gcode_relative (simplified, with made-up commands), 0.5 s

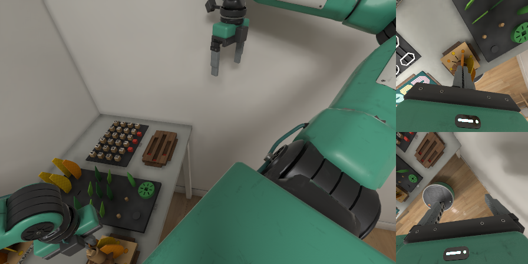R 410 -527 402, 0 0 -100, 0 -100 0, 110. L 394 36 132, 0 0 -100, -23 -97 0, 2. Base. Camera 109 -62 655, 47 -52 -71, -74 -67 0

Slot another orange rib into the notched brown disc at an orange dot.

T2 G91 G1 X0.2 Y0.1 Z-10.7 A0.0 B0.0 C0.0 S0.0
